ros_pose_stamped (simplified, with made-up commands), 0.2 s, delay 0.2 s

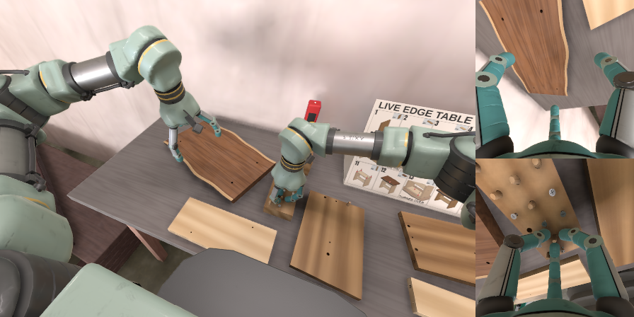R 473 27 911, 0 0 -100, -87 -49 0, 17, tips 0 -16 147, 14 8 147, -14 8 147. L 456 310 1081, 25 0 -97, -97 2 -25, 128, tips 0 72 147, 63 -36 147, -63 -36 147. Base. Head 21 45. Camera 102 32 1431, 65 26 -71, 36 -93 0
right_pose: {position: {x: 0.4735, y: 0.0266, z: 0.9111}, orientation: {x: -0.864, y: 0.503, z: 0.000, w: 0.000}}
right_gripper: {position: 0.0166}
right_thumb: {thumb_x: 0.0000, thumb_y: -0.0163, thumb_z: 0.1469}
right_index: {index_x: 0.0140, index_y: 0.0081, index_z: 0.1469}
right_middle: {middle_x: -0.0142, middle_y: 0.0080, middle_z: 0.1468}
left_pose: {position: {x: 0.4564, y: 0.3095, z: 1.0808}, orientation: {x: -0.694, y: 0.709, z: -0.087, w: 0.088}}
left_gripper: {position: 0.1283}
left_thumb: {thumb_x: 0.0000, thumb_y: 0.0719, thumb_z: 0.1468}
left_index: {index_x: 0.0627, index_y: -0.0361, index_z: 0.1467}
left_middle: {middle_x: -0.0626, middle_y: -0.0361, middle_z: 0.1467}
base: {forward: 0.0000, left: 0.0000, turn_left: 0.000}
head: {pan: 0.373, tilt: 0.787}

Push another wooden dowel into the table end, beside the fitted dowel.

right_pose: {position: {x: 0.4737, y: 0.0265, z: 0.9110}, orientation: {x: -0.864, y: 0.503, z: -0.001, w: 0.000}}
right_gripper: {position: 0.0000}
right_thumb: {thumb_x: 0.0000, thumb_y: -0.0063, thumb_z: 0.1470}
right_index: {index_x: 0.0063, index_y: 0.0035, index_z: 0.1471}
right_middle: {middle_x: -0.0065, middle_y: 0.0034, middle_z: 0.1471}
left_pose: {position: {x: 0.4565, y: 0.3095, z: 1.0807}, orientation: {x: -0.694, y: 0.709, z: -0.087, w: 0.088}}
left_gripper: {position: 0.1284}
left_thumb: {thumb_x: 0.0000, thumb_y: 0.0709, thumb_z: 0.1468}
left_index: {index_x: 0.0626, index_y: -0.0367, index_z: 0.1467}
left_middle: {middle_x: -0.0626, middle_y: -0.0360, middle_z: 0.1467}
base: {forward: 0.0001, left: 0.0000, turn_left: 0.000}
